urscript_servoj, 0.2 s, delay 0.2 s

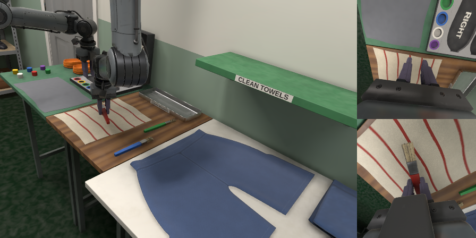R joints -7 17 -67 95 1 -72 0, 150 16 887, 4 8 -100, 92 -39 1, 20. L joints -33 2 7 119 -56 -83 -40, 210 229 970, 0 0 -100, 100 -2 0, 26. Torso joints 696. Base. Camera -375 -827 1426, 67 55 -49, 68 -72 12
servoj([-0.1231, 0.3028, -1.1700, 1.6657, 0.0171, -1.2511, 0.0062]) # right
rq_move(202) # right
servoj([-0.5720, 0.0396, 0.1162, 2.0708, -0.9833, -1.4571, -0.6904]) # left
rq_move(185) # left
set_torso([0.696])
set_base([0.000, 0.000, 0.0000])

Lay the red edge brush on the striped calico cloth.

servoj([-0.0270, 0.1673, -1.1837, 1.4480, -0.1802, -1.1909, -0.1761]) # right
rq_move(255) # right
servoj([-0.5726, 0.0401, 0.1143, 2.0700, -0.9826, -1.4560, -0.6894]) # left
